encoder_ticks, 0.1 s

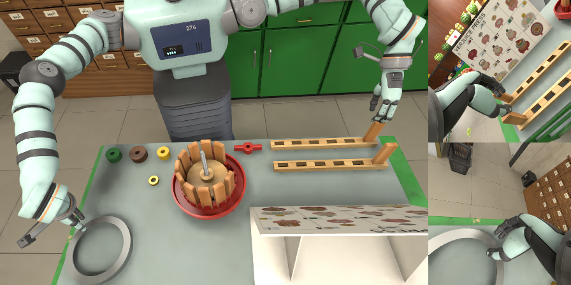R joints 105 45 -123 46 -89 106 -58, 611 -345 60, 24 17 -96, -78 -55 -29, 31, tips 13 17 105, 20 61 105, 6 61 105. L joints 39 105 -32 96 123 -57 12, 498 479 165, 0 -1 -100, -98 20 0, 26, tips 13 -20 105, 20 -58 105, 6 -58 105. Torso joints 220. Base. Camera 892 25 686, -60 2 -80, 15 98 -8
3239,2565,647,2568,1036,3259,1384,31,13,17,105,20,61,105,6,61,105,2492,3248,1684,3141,3448,1399,2179,26,13,-20,105,20,-58,105,6,-58,105,220,0,0,2048

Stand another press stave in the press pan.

3238,2564,646,2566,1036,3259,1383,31,13,17,105,20,61,105,6,61,105,2445,3231,1666,3084,3457,1448,2097,22,13,-24,105,20,-55,105,6,-55,105,220,0,0,2048
